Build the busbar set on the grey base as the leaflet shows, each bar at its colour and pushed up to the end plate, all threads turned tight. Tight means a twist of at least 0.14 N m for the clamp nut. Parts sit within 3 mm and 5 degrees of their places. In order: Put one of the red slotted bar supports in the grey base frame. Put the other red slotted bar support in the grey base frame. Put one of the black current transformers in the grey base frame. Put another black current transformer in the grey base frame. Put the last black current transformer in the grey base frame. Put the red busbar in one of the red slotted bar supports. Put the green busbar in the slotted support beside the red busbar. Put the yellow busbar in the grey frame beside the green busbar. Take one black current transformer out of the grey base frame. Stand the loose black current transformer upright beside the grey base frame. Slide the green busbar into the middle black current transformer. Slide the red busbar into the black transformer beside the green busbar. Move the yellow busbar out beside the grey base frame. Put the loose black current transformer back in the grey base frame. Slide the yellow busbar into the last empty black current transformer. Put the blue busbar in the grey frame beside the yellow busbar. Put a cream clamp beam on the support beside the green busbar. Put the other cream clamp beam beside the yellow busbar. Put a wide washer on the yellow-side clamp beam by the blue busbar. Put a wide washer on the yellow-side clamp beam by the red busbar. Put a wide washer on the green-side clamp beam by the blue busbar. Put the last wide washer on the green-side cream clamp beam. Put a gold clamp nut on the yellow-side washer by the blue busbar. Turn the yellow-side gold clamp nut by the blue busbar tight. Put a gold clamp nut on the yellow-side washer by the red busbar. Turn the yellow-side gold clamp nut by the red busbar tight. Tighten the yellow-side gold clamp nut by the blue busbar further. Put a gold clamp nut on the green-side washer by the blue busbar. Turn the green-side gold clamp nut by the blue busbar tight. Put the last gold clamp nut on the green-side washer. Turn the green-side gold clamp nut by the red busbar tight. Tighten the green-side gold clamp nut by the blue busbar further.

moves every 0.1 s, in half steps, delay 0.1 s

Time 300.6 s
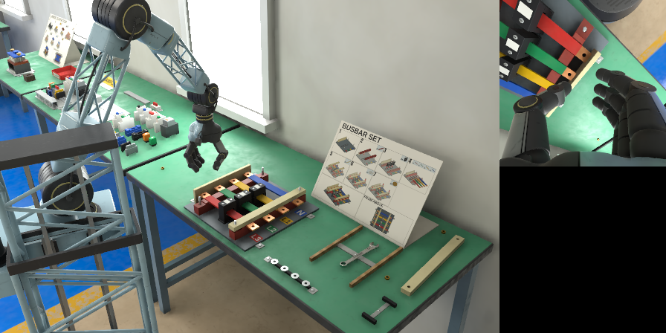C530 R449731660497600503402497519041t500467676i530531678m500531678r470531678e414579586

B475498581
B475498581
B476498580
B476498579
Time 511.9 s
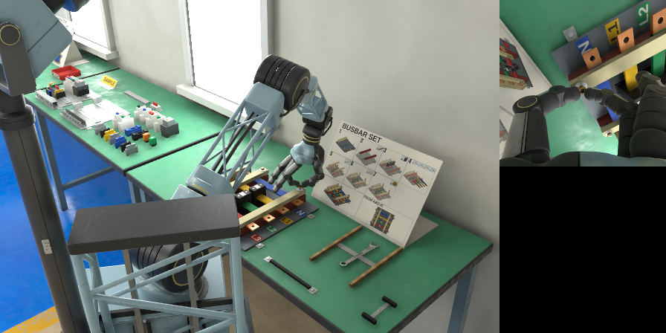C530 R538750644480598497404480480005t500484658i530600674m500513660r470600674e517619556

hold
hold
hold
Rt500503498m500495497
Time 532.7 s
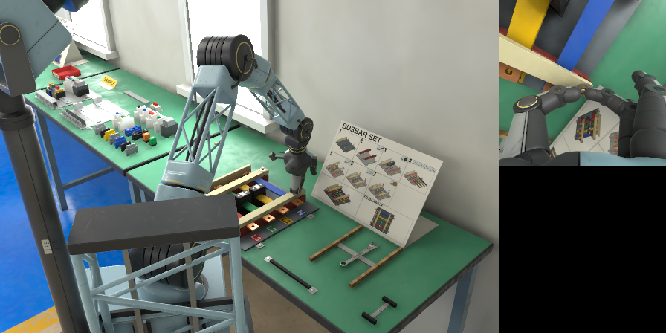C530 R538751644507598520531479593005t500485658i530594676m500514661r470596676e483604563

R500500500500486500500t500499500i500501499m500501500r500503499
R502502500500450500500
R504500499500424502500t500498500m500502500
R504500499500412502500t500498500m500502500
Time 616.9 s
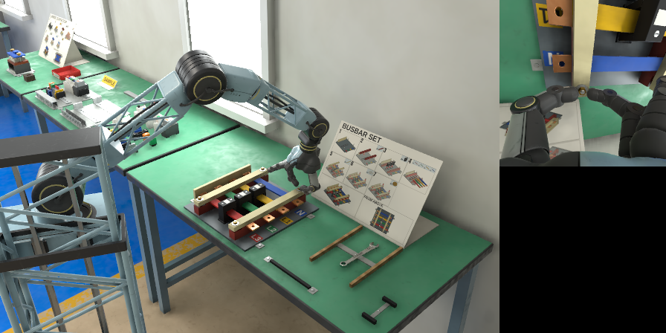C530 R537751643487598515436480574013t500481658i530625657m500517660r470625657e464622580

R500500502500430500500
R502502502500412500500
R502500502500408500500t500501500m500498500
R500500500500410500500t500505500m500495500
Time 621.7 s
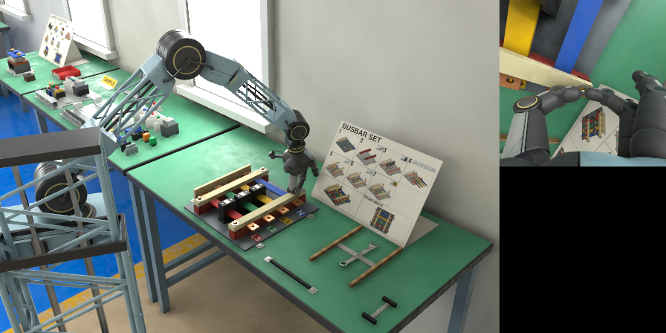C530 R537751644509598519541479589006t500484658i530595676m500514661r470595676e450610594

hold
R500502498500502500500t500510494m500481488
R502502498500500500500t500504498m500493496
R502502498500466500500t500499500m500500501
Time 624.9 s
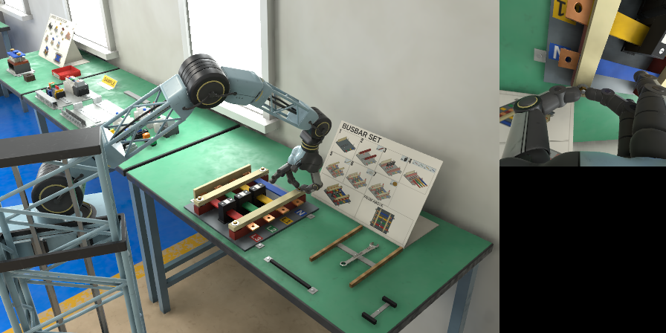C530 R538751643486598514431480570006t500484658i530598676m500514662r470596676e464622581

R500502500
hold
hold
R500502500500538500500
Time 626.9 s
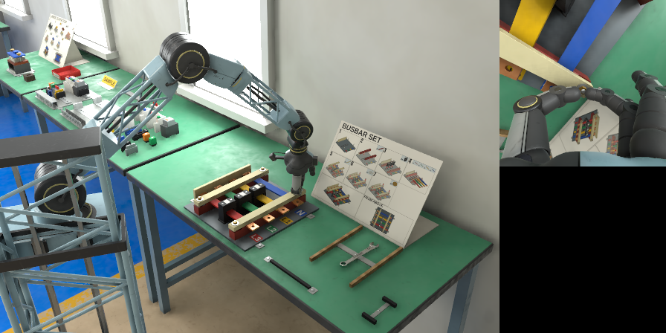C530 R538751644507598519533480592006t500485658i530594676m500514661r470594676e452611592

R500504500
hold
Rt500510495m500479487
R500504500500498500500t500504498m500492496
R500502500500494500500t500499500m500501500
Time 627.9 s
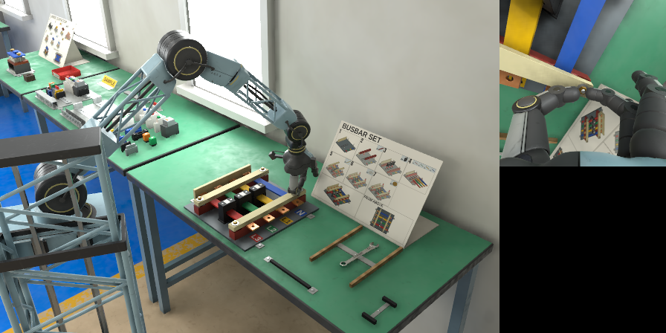C530 R538752644508598519539479590009t500483658i530594676m500515661r470594676e451610593

R500500500t500498500i500510495m500503500r500510495
R498496500i500512494r500513493
R494478497498500500500t500496500i500514492m500503499r500515491
R485458492496500501500t500493500i500514492m500506499r500515490
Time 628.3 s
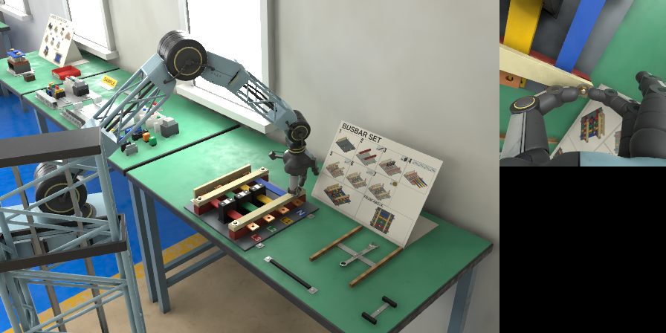C530 R538752643508598519539480590015t500480658i530603672m500519661r470603672e451610593

R463442483492500503500t500490501i500512492m500509499r500513491
R444436471489500506500t500488502i500511492m500510500r500510493
R431430467485500506500t500488502i500508493m500511501r500508494
R427428465483500508500t500488506i500506495m500511506
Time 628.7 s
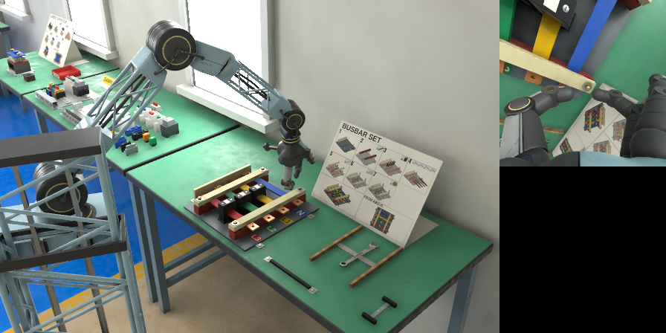C530 R530741640506599514539485591032t500471658i530618662m500527660r470619661e443601593

R431432465483500508500t500489508m500510509
R437438468485500508500m500506507r500501499
R451452476489500506500
R465466482491500505500t500497502
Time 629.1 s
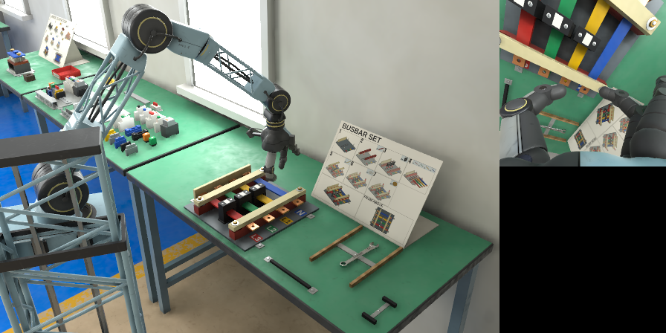C530 R516726633502600504540496592058t500458666i530624657m500540669r470624657e428590592

R483484490t500501500
Rt500501499
hold
R500500500
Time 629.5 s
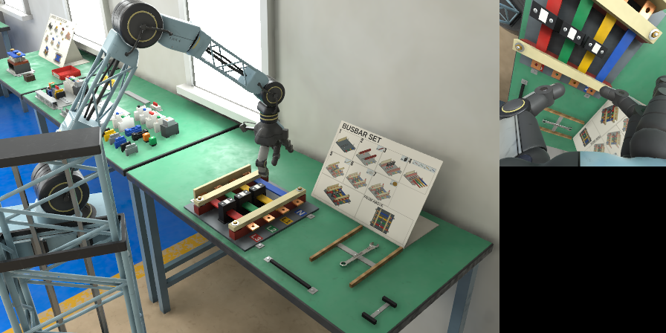C530 R511722630500600500540500592060t500457668i530624657m500540669r470625657e424587592

hold
hold
hold
hold
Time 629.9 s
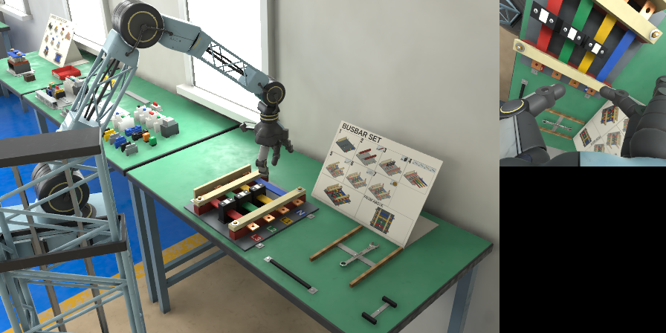C530 R511722630500600500540501592059t500458667i530624657m500540669r470625657e424587592

hold
hold
hold
hold
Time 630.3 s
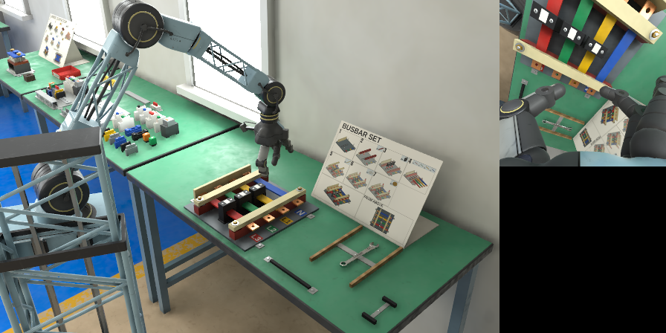C530 R511722630500600500540501592059t500458667i530624657m500540669r470625657e424587592

done
